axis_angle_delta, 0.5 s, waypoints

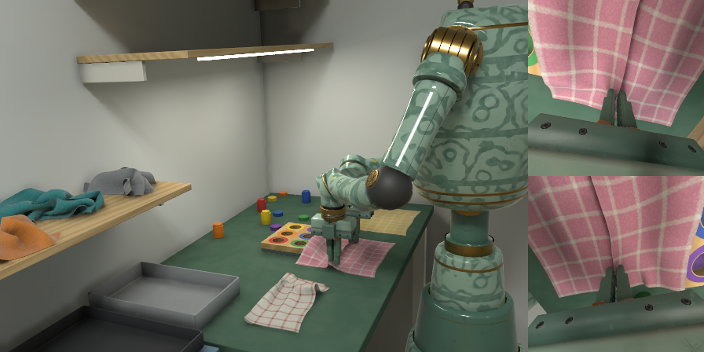R 317 16 14, 0 0 -100, 100 -1 0, 5. L 321 188 14, 0 0 -100, -100 1 0, 6. Base. Camera -101 1443 579, 43 -87 -24, -90 -43 -5

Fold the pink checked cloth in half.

right position: 0.3 0.2 3.9; rotation: -0.68 0.71 0.20 0.1; gripper: 0.0
left position: 0.3 0.3 3.8; rotation: -0.32 0.95 0.02 0.1; gripper: 0.0
base: 0.0 0.0 0.0
